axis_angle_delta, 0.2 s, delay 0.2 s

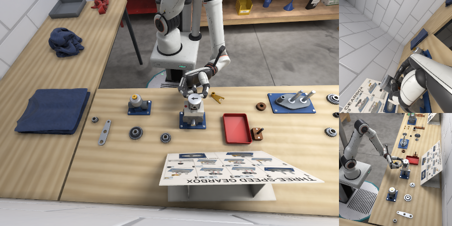R 537 208 159, 99 11 0, 11 -99 -1, 3, tips 24 47 155, 26 79 157, 9 64 89, -14 61 79, -31 60 72. Camera 921 226 721, -46 -16 -87, -19 98 -8

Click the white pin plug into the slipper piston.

position: 0.0 0.0 0.0; gripper: 0.8; thumb: 0.0 -0.4 0.0; index: 0.0 0.6 0.0; middle: 0.0 0.0 0.3; ring: 0.0 -0.1 0.1; little: 0.1 -0.1 0.2
